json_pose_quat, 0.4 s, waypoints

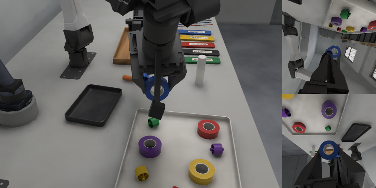R 370 -33 147, -11 55 -83, -97 -25 -4, 51. L 332 38 143, 15 -96 -25, 99 16 -1, 5. Camera 418 -519 464, -14 81 -56, 99 16 0
{"right": {"position": [0.370, -0.033, 0.147], "rotation": [0.192, -0.759, 0.583, 0.219], "gripper": 0.051}, "left": {"position": [0.332, 0.038, 0.143], "rotation": [0.465, 0.511, 0.601, -0.401], "gripper": 0.005}}

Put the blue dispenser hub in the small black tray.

{"right": {"position": [0.396, -0.031, 0.120], "rotation": [0.098, -0.857, 0.499, 0.087], "gripper": 0.048}, "left": {"position": [0.264, 0.063, 0.124], "rotation": [0.336, 0.578, 0.686, -0.289], "gripper": 0.001}}
